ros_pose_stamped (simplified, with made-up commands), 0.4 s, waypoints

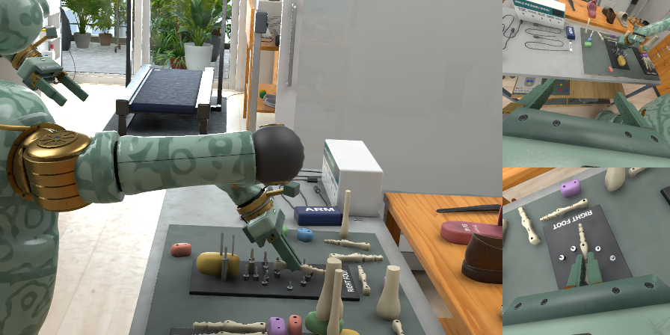R 535 -336 55, 34 -49 -80, -82 -58 0, 7. L 462 284 279, 37 -73 -57, -86 -51 9, 110. Base. Camera -525 -1144 635, 72 63 -28, 67 -74 6
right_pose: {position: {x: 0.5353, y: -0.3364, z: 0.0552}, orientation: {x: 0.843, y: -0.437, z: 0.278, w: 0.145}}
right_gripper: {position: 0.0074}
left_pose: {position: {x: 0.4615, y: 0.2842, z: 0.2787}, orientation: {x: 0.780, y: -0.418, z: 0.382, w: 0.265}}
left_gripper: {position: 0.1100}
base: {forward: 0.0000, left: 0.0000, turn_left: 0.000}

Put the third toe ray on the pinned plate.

right_pose: {position: {x: 0.5357, y: -0.3364, z: 0.0467}, orientation: {x: 0.846, y: -0.434, z: 0.276, w: 0.142}}
right_gripper: {position: 0.0055}
left_pose: {position: {x: 0.4624, y: 0.2841, z: 0.2783}, orientation: {x: 0.780, y: -0.418, z: 0.382, w: 0.265}}
base: {forward: 0.0000, left: 0.0001, turn_left: 0.000}
